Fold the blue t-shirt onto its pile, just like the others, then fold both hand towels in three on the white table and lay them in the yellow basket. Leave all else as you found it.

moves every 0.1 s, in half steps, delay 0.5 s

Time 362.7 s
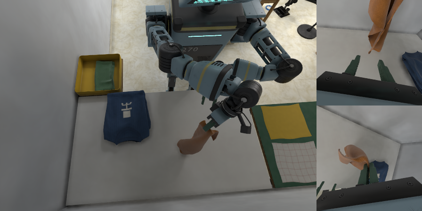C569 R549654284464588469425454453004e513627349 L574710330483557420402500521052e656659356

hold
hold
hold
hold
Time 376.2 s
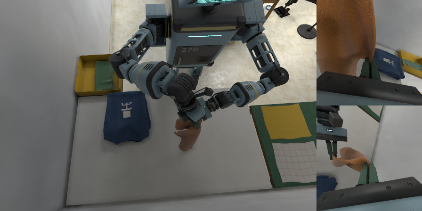C569 R540654285539583460547444432004e463640350 L536695307411531466464501593003e654677357

R504494486498512500500 L551478482493498473500
R502496486498512502500e510486499 L549478480493496473500
R502496486498512502500 L547478480493496475500e509452505
R501498488498512500500 L545478479493498475500
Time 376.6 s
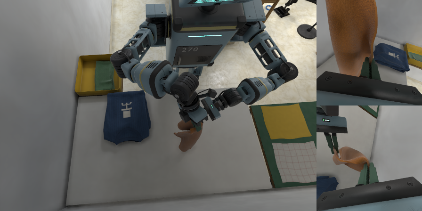C569 R541653283535583456542444429004e465639350 L546691304418544463463510592003e660669358

R501494488496514500500 L545474477493498473500
R502500486498514502500 L543478477493496473500
R502500484498512502500 L541476475493496475500
R504500484498512500500 L539474475493496475500
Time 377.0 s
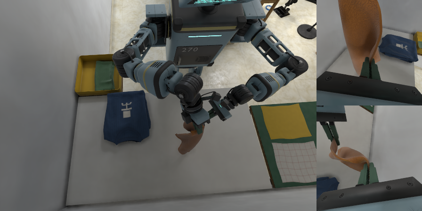C569 R541652280530582452536444426004e468636350 L557686300429557459464521591003e663660359

R502500486498512500500 L537474474493498475500
R502500486498512500500 L535474474493498475500
R502500486498512500500 L536472472495498475500
R502500484498512502500 L534470470495496475500
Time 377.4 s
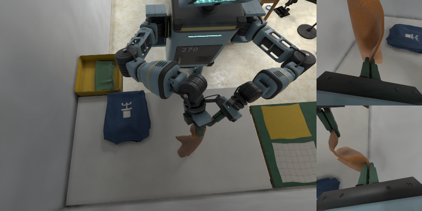C569 R542652276524582448529442424004e471635349 L568681295444568454468533589003e664649360

R502500484498512502500 L534470468493496475500
R502502484498512500500 L534470468493498475500
R500502484498514500500 L534470466493498475500
R502504484498512500500 L533468464493498475500
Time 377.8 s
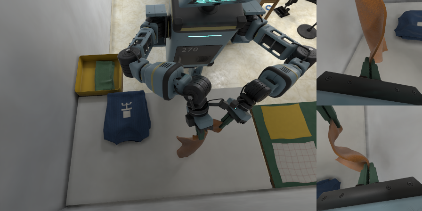C569 R542652273520581445522441422004e474634348 L576675289458575450473542587003e661642361

R502504484498512502500 L531466463493496475500
R500504484498512502500 L529466461493496475500
R502502484498512500500 L527466459493498475500
R500504484498512500500 L527464459493498477500
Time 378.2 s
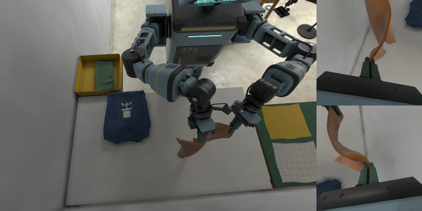C569 R542652270515580442517440421004e477633348 L582669283471579446479549584003e658637360

R502506484498512502500 L525464459493498477500
R502506486498510502500 L521470464495498479500
R501504488498508500500 L515478474496498483500
R501502494 L508488485
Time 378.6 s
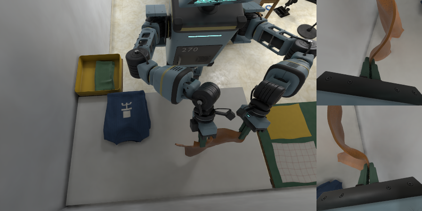C569 R543653266508580440509439421004e482633347 L590661274489581442488557581003e650630359

L503494494
hold
hold
hold
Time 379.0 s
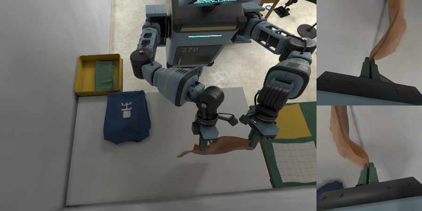C569 R543654263503579439504438421004e486633346 L594655267502579439495561579003e641627358

hold
hold
hold
hold
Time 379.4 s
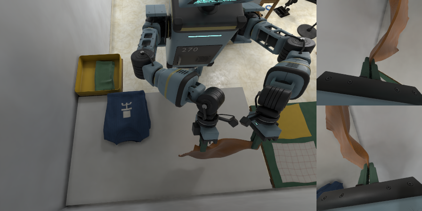C569 R543654263503579438504438421004e486633346 L595654266503579439496561579003e641627357

hold
hold
hold
hold
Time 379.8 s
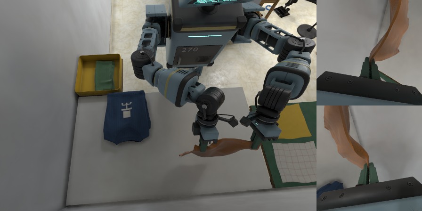C569 R543654263503579438504438421004e486633346 L594654266503579439496561579003e641627357

hold
hold
hold
hold
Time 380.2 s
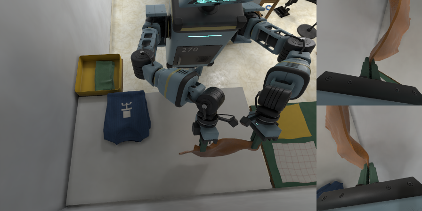C569 R543654263503579438504438421004e486633346 L595654266503579439496561579003e641627357

hold
hold
hold
hold
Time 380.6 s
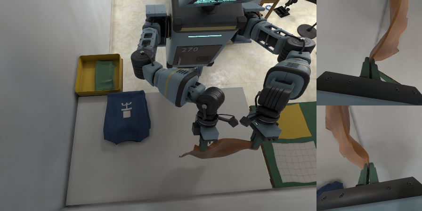C569 R543654263503579438504438421004e486633346 L595654266503579439496561579003e641627357

hold
hold
hold
hold
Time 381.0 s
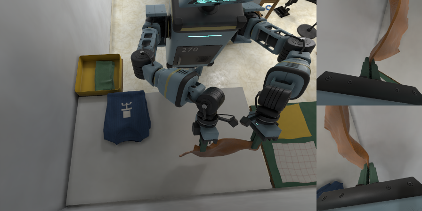C569 R543654263503579438504438421004e486633346 L595654266503579439496561579003e641627357

hold
hold
hold
hold
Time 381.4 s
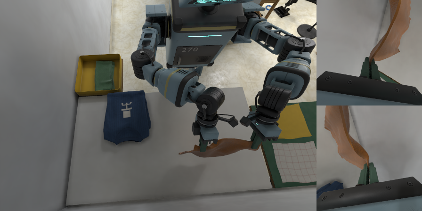C569 R543654263503579438504438421004e486633346 L595654266503579439496561579003e641627357

hold
hold
hold
hold
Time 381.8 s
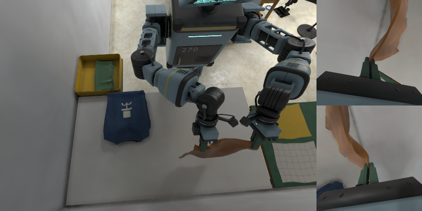C569 R543654263503579438504438421004e486633346 L595654266503579439496561579003e641627357

hold
hold
hold
hold
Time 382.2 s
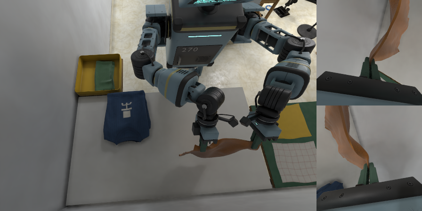C569 R543654263503579438504438421004e486633346 L595654266503579439496561579003e641627357

R499512508 L501514508
R498528518 L500528518
R495546528e466514502 L501544528e531504508
R494554535e459516503 L502554536
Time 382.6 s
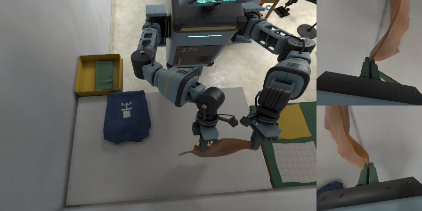C569 R543654263503579438504438421004e486633346 L595654266503579439496561579003e641627357

R495556542 L501556542498500498500
R496560546502500500500 L501560544500500498500
R496552546504500500500 L500552546502500500500
R496550548506500501500 L500552548506500501500
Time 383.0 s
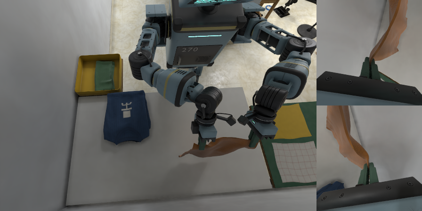C569 R543660266503579438504438422004e482635346 L594660269503579439496561579003e645628358

R498550552506500499500 L498550552506500499500
R497548556508500499500 L497548554508500499500
R495546556510502501500e479508505 L497546558508500501500
R497546558510502501500 L497546558508500501500
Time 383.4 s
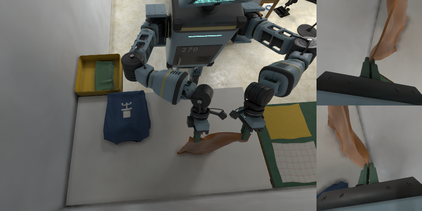C569 R542672276503579439504439421004e474640347 L595672279503579439496561579003e653630360

R497544560508500501500 L499544558508500499500
R497544560508500501500 L497544560508500499500e513504506
R497544560508500499500 L497544560508500501500e513504506
R497544560510500499500 L497544560510500501500
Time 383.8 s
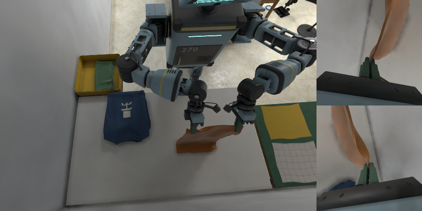C569 R541681286503582442504442418004e469643347 L594681289503582442496558581003e657632361

R497546558512500501500 L497544558512500499500
R497544558512500501500 L497544558512502499500
R497546558512500499500 L497546560512502501500
R497546558512500499500 L499546560512500501500
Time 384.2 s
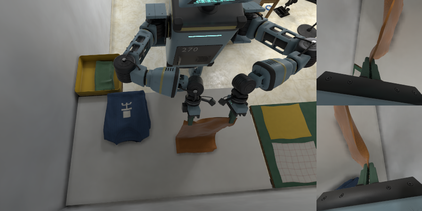C569 R540690299502585447504447416004e465646348 L593691301503584446495554584003e660634362

R497546560514500502500e498514500 L499546558512500499500
R497546560514500502500e498512500 L497546558514500500500
R497544558512500501500 L497544558514500500500
R497544558512500499500 L497544560514500502500e499514496
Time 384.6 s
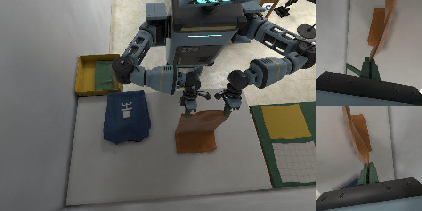C569 R540700311502588453505453412004e463650349 L593700314503588453496547588003e663637363

R497544560514500500500 L497546560512500501500
R497544560514500502500 L497544560512500499500
R497544558514500502500 L497544558514500500500
R497546558514500502500 L499546558514500502500
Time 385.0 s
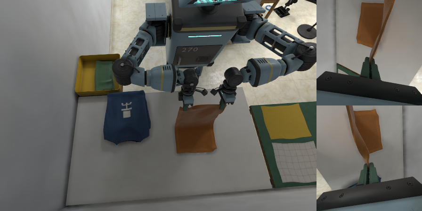C569 R539710324502592461505461408004e461653349 L592710327502592461495539592003e664641362

R497546560516500500500 L499546560514500502500
R497546560516500500500 L497544560516500500500
R497544560516500502500 L497544560516500500500e491526493
R497544560518500502500 L497546560516500500500e493526495
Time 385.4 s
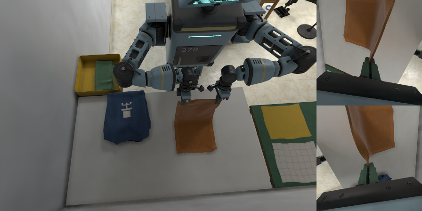C569 R538721338501596471505471404004e461660349 L591721341502596471495529595003e663646361

R497544560518500500500 L497544560516500502500e493532495
R497546560516500500500 L497544560518500502500e495536495
R497546560516500500500 L497546560518500500500e493540495
R499540558516500500500 L497542558516500500500e490536497
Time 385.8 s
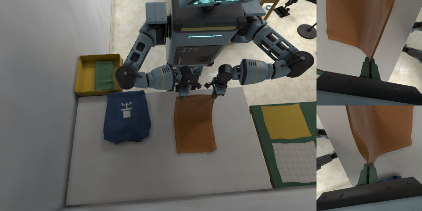C569 R538730349501598480505480402004e461666349 L591730352502598480495520598003e663651360

R498536548514500502500 L498536548512500501500e494532497
R498526534510500501500 L498526534510500501500
R498512518 L500512518
hold
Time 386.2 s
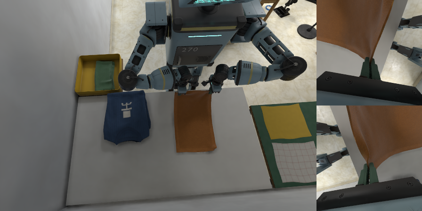C569 R537740362500600492505492400004e462673349 L590740365501600491495509599003e661658358

R500500500 L500500500
hold
hold
hold
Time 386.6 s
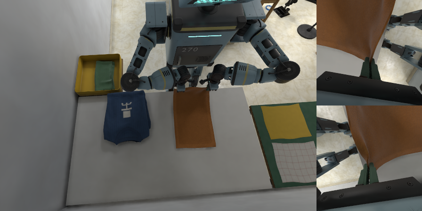C569 R537746372500600500505500400004e464680350 L590747374501600500495500600003e659665358

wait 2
R501502492504500500500 L501500492504500500500
R502502482506500501500 L500502482506500501500
R502504470510500499500 L502504470510500501500
R502506464514500500500 L502504464514500502500
R503506460514500500500e498488498 L503506460516500502500
R503506460514500502500 L501506460516500502500
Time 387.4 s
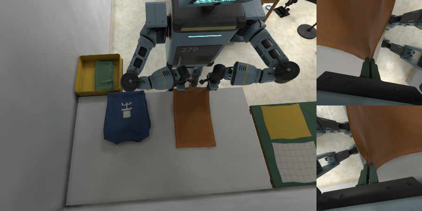C569 R537746372500600500505500400004e464680350 L590747374501600500495500600003e659665358

R503508462516500502500 L501508462516500502500
R503510462516500500500 L503508462514500502500
R501510462514500500500 L503510462514500502500
R500510464514500500500 L501510460516500500500
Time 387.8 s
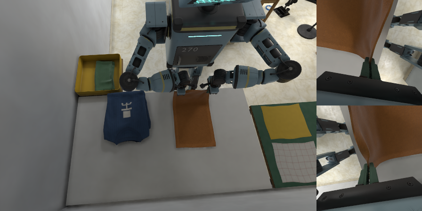C569 R537748365500600509505509401004e462678351 L590747368500600508495492600003e662665359

R502512464516500502500 L501510462516500500500
R502514464516500502500 L501512462516500500500
R502514466516500500500 L502516464516500502500
R502516466516500500500 L502518464514500502500e477514491
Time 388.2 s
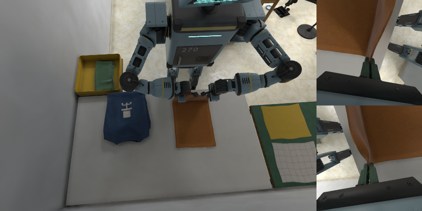C569 R538749358499598518505518402004e463678350 L590749360499598518495482598003e662666359

R502520468516500502500 L502520466514500500500
R502522468514500502500 L500520466516500500500
R502524468514500500500 L500522468516500502500
R502524470516500500500 L502524468516500502500
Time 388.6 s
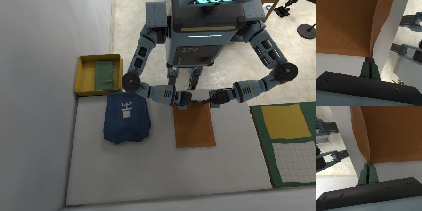C569 R538751350498596529505529404004e466680349 L591751352498596529495471595003e659669358

R501524472516500502500 L502526468514500500500
R502524470514500502500 L502526468514500500500
R502528470514500502500 L502526470514500500500
R501528472512500501500 L501526472512500499500
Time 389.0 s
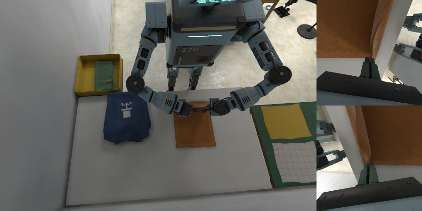C569 R538756343498592540505540408004e471683348 L591755344498592540495460591003e654673356

R501522478510500501500 L501524478510502501500
R500516484508500501500 L500516484508500501500
R501508492 L501508492
hold
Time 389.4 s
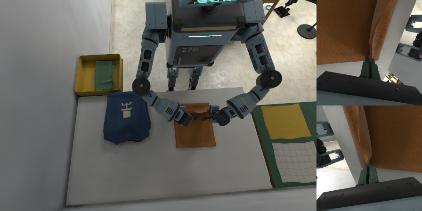C569 R539761335497586551505551414004e482688347 L592761337497586551496448586003e643681354

R500500500
hold
hold
hold
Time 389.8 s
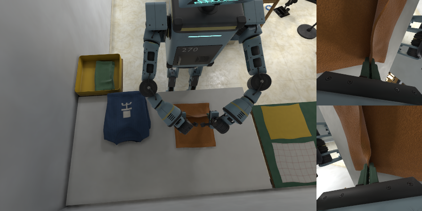C569 R539766331497582557504557418004e488691348 L592765333497582557496443582003e637685354

R499504492502500498500 L499504492
R500506482 L500508484502502498500
R502508480504500500500 L500510480504502499500
R502508480504500500500 L500508480
L499504488502500500500
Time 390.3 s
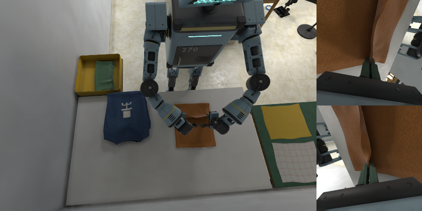C569 R539766331497582557504557418004e488691348 L592766332497582557496443582003e637685354

hold
hold
R498500500
hold
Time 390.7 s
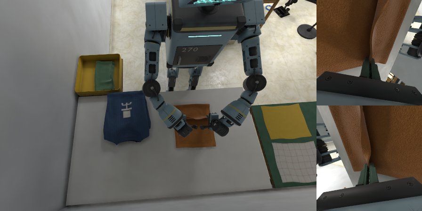C569 R539767328497581558504558419004e492692348 L592767329497581558496442581003e632687354

hold
hold
R500500500500500500522 L500500500500500500523
hold
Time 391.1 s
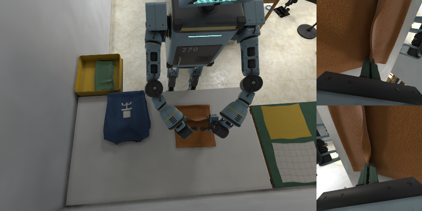C569 R539768326497581559504559419004e495693348 L592768328497581559496441581003e629688354

hold
hold
hold
hold
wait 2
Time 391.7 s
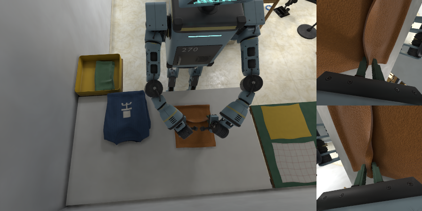C569 R539768326497581559504559419026e495693348 L592768328497581559496441581026e629688354

R501500490494500499500 L501500490494500499500
R501498478488500499500 L503498478488498501500
R500496464480500500500e493478493 L502496466480498500500
R503494456474500499500 L503494460474500499500
R504488454470500498500 L503488460470500498500
R501484456468500498500 L503484462468500498500
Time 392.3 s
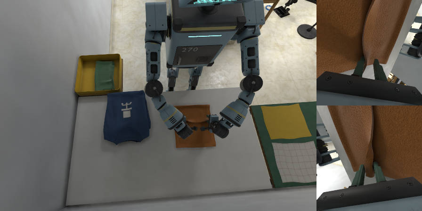C569 R539768326497582558505558418026e494692348 L592768327498582558496442582026e629688354

R501478458472500499500 L501478462472500499500
R503474460476500499500 L502474464476500499500
R502472464478500499500 L502472466478500499500
R502468468478500497500 L502468466478500499500
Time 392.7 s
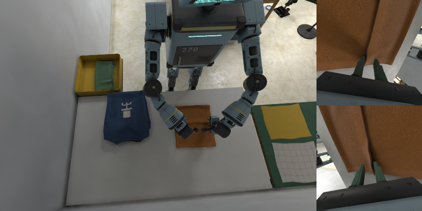C569 R540766317498591542505542409026e492688346 L593766319498591542495458591026e634683353

R501470474482500498500 L501470474482500500500
R500478482488500499500 L500478482488500501500
R501490492494500499500e496484498 L499488490494500499500
Re498490498
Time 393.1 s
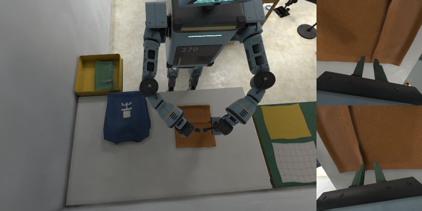C569 R540761308499597524505524403026e487683345 L593761311499597524495476597026e639676352

L500500500500500500500
hold
R500498500 B501500500
B510500500
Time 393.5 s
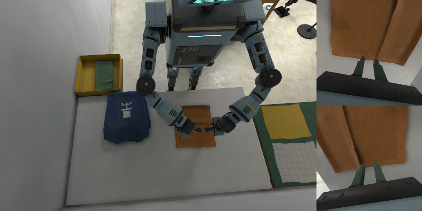C569 R540756304500599515506514401026e485680344 L593756307499599514495486599026e641672352

B523500500
B532500499
B530500499
B518500500
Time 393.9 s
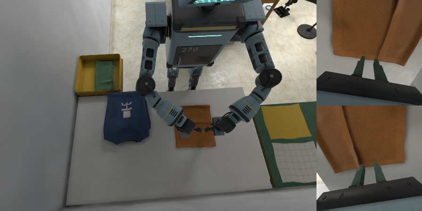C569 R540756304500599514506514401026e484678344 L593756307499599514495486599026e641672352

hold
hold
hold
hold
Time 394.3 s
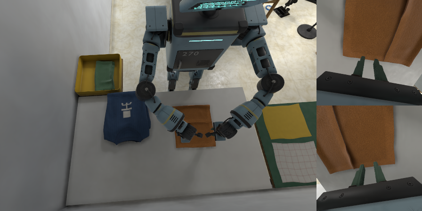C569 R541757292500599514505514401026e485678333 L594757295499599514495486599026e642672340

hold
hold
hold
hold
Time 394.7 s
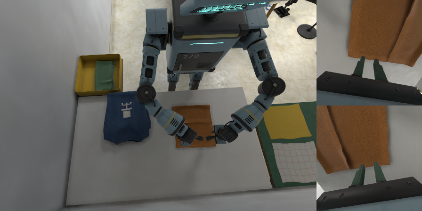C569 R541755293500599514506514401026e485678332 L594755295499599514495486599026e642672339

hold
R499506494498500500512 L501506494498500500512
R499512490496500500500 L499512490496500500500
R498520486494500499500 L498520484494500499500
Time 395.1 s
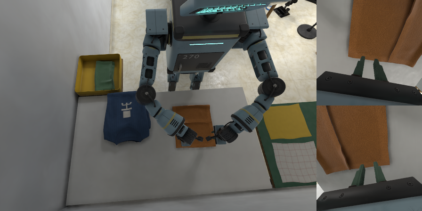C569 R541756292500599514506514401026e485678332 L594756295499599514495486599026e642672339

R498526480492500501500 L499526478492500499500
R497530477490500501500 L501528476490500501500
R499530478490500501500 L499528476490500501500
R497528477490500499500 L499530476490500499500
